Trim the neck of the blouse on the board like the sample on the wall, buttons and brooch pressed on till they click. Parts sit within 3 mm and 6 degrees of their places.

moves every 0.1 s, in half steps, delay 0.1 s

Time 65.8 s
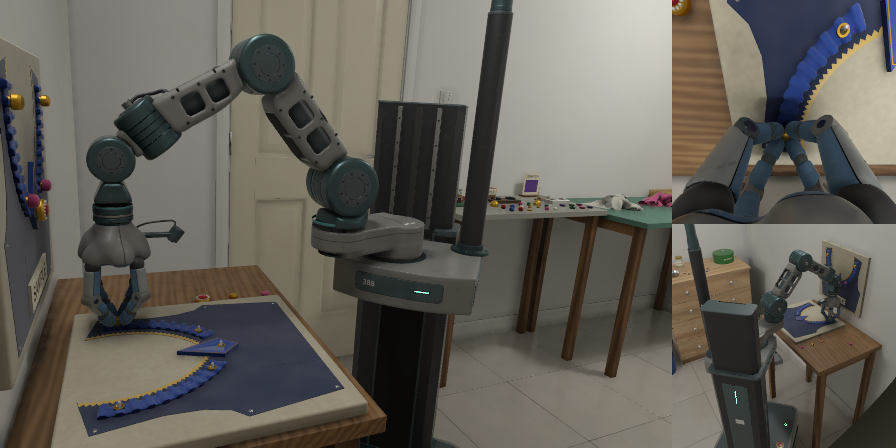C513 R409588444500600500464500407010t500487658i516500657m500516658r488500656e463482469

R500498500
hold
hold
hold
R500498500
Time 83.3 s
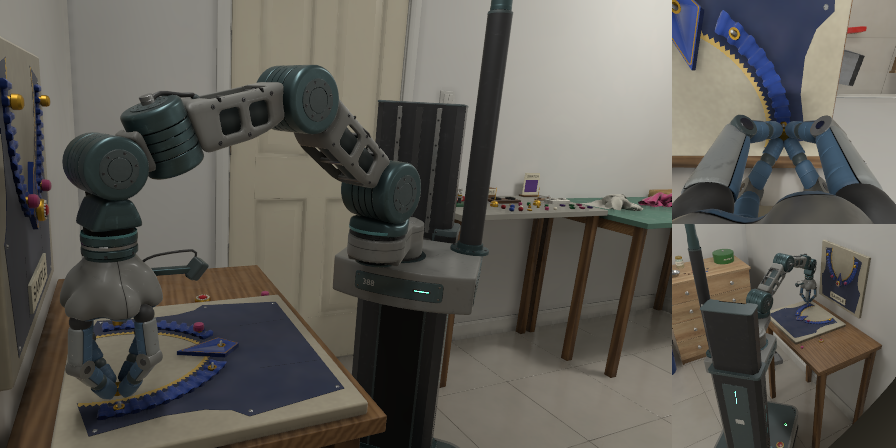C513 R435583386500600500465500406011t500484657i516500657m500513657r486500657e482496436

R500524502m498492496
R500520500m498492496
R500522500m498493496
R500530500m498493496
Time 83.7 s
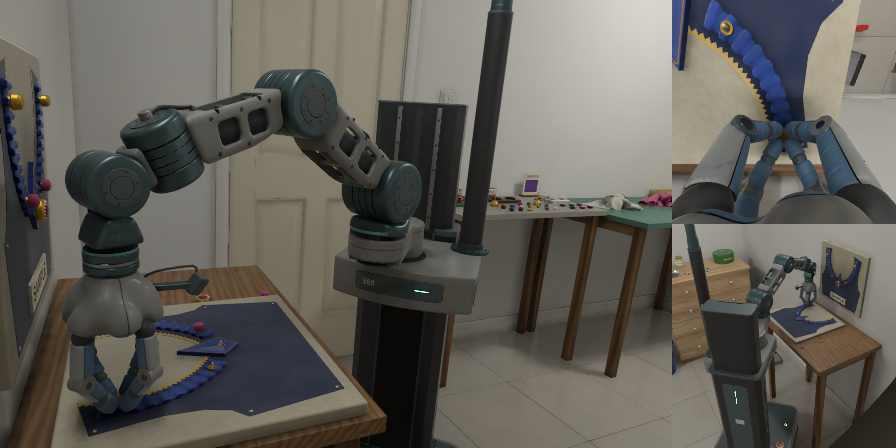C513 R435588386500600500465500406011t500484657i516500657m500513657r486500657e481498435

R500532500
R498522500
R500510500
R500500500
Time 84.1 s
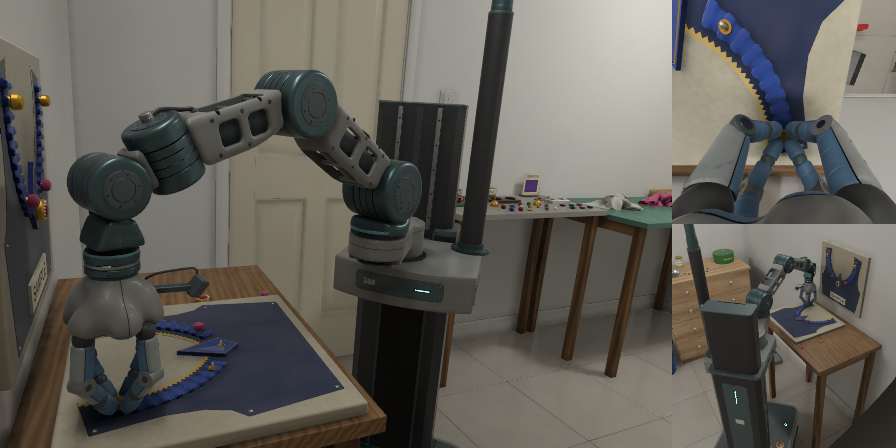C513 R435589386500600499465499406011t500484657i516500657m500513656r486500656e481498435

R500494500
R500494500
hold
Rr506500497
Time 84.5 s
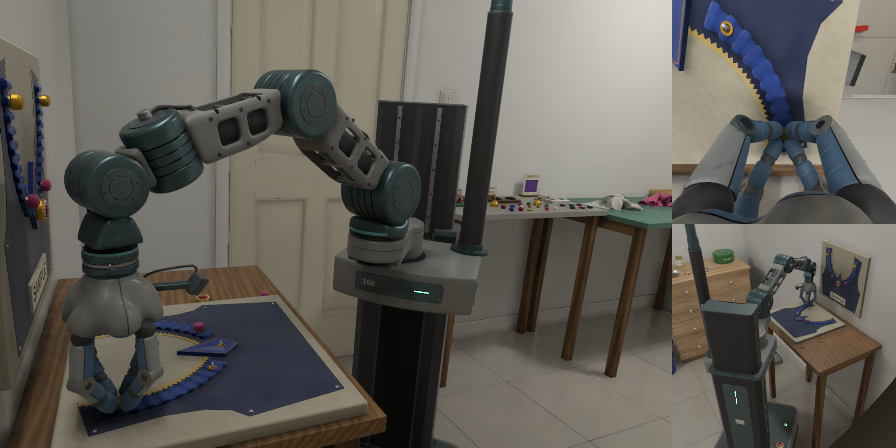C513 R435588386500600500465500406010t500484657i515500657m500513656r486500657e481498435

hold
R498500500i494500497m500495498
Rt500501500i498500499m500498499r502500499
R498504500t500499500i501500500m500501500r499500500
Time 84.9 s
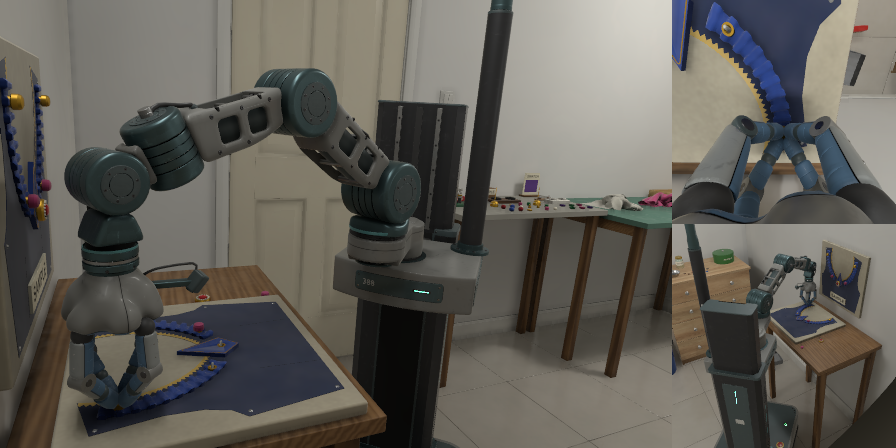C513 R435587386500600500465500406005t500487656i513500656m500511655r488500656e481497435

Rt500496501i503500501m500503501r497500501
Rt500494500i505500500m500505500r495500500
R500496502t500487501i513500501m500513501r488500501
R500484502t500484501i521500501m500519501r483500501
R506472517t500488501
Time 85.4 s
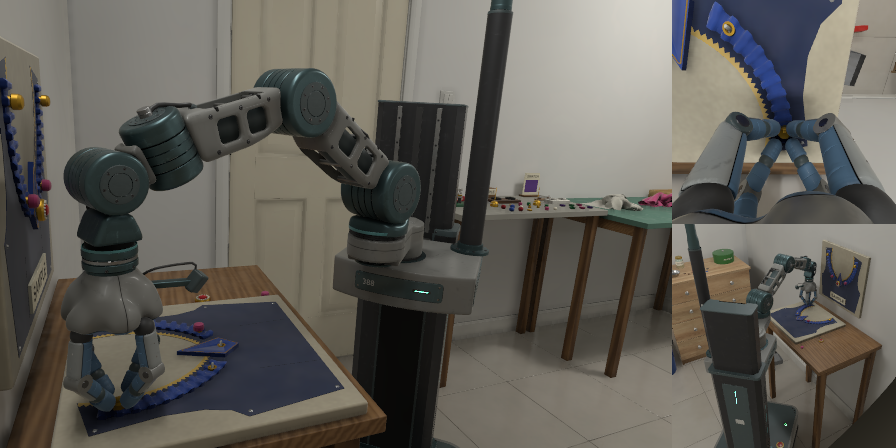C513 R435587387500600500465500406023t500477656i521500657m500519656r480500656e481497436

R511468543i509500501m500510501r491500501
R520472574i502500500r496500500
R525484601r498500500
R531494616i499500500
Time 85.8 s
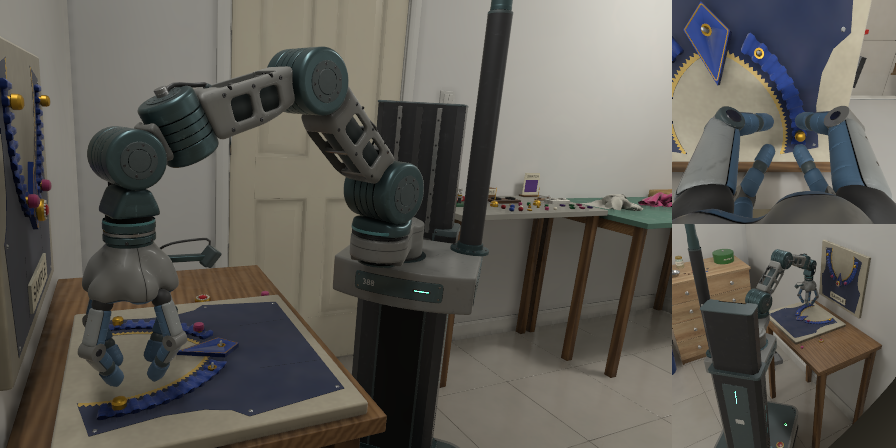C513 R437581397500600500465500406045t500468657i533500657m500532657r469500657e485489441

R531500620e545452560
R533500620m500501500
R533500620
R529500621
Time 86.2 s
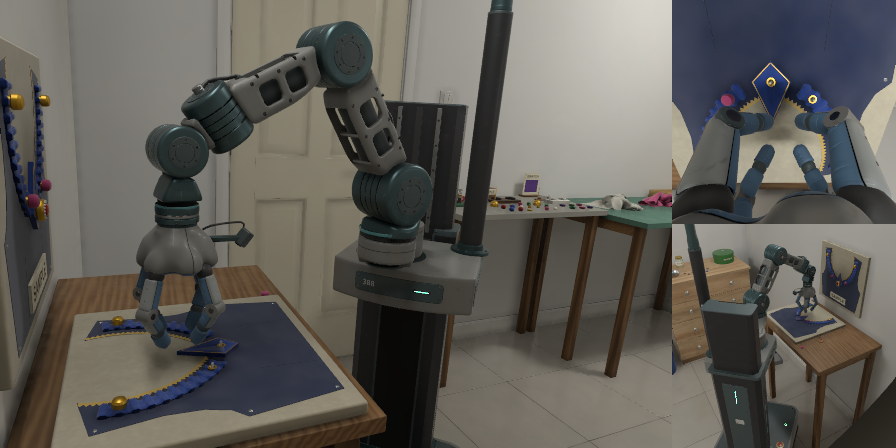C513 R444581422500600499465499406045t500468657i533500657m500532657r468500657e494478454

R529500621
R531500620
R531500620
R530500622
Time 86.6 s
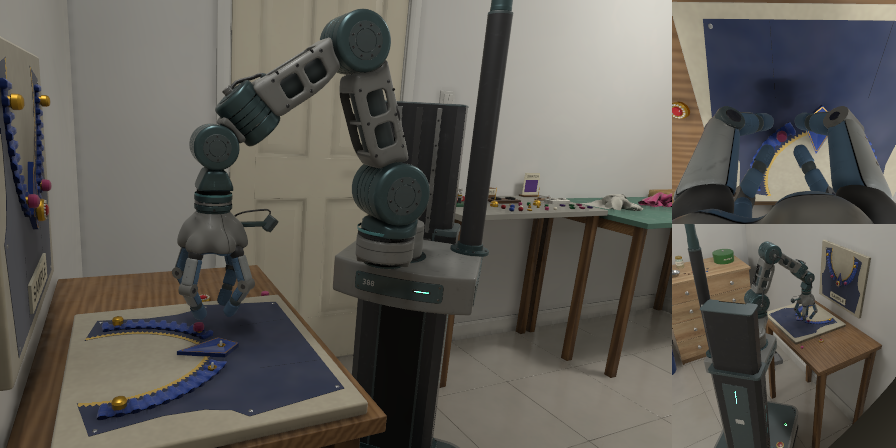C513 R450581447500600499465499406046t500468657i533500657m500533657r468500657e502471466

R531500620
R531500620502502500500
R529500619e532496518
R529500619e526504509
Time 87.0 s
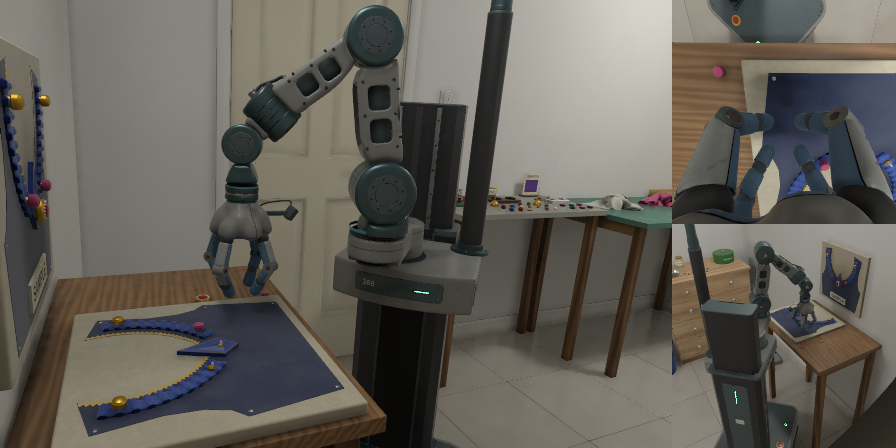C513 R456581472499600499464499407046t500468657i533500657m500533657r468500657e510468475

R533500620e519506514
R529508610
R521522592
R513532561
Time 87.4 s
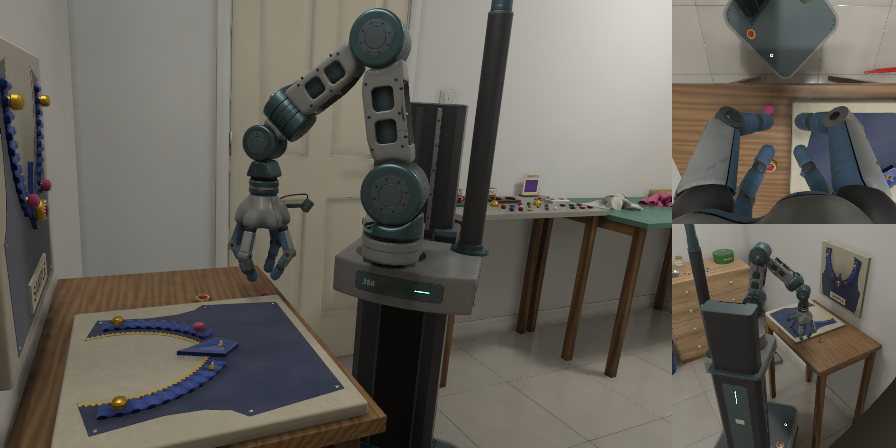C513 R462581493499600499464499407046t500468657i533500657m500533657r468500657e514468478

R506532527
R502522508
R500510500
hold
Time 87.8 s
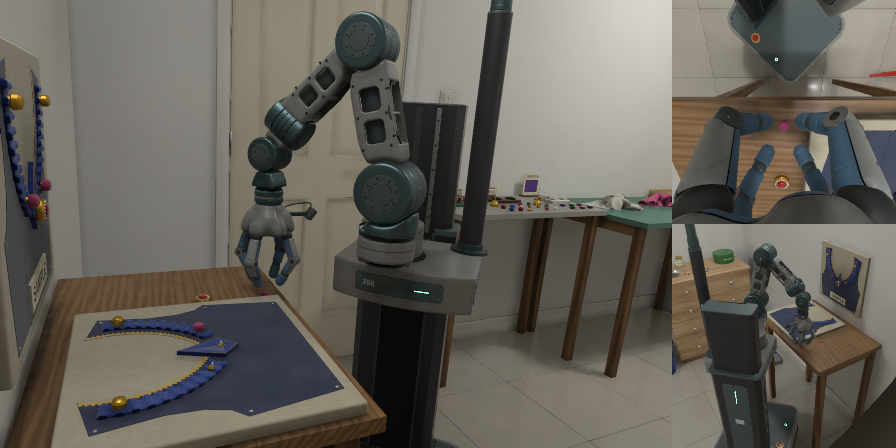C513 R464588501500600500464500407046t500468657i533500657m500533657r468500657e509469481

hold
R498514500t500504500i495500500m500496500r505500500
R498528502
R498532502t500504500i495500500m500496500r505500500
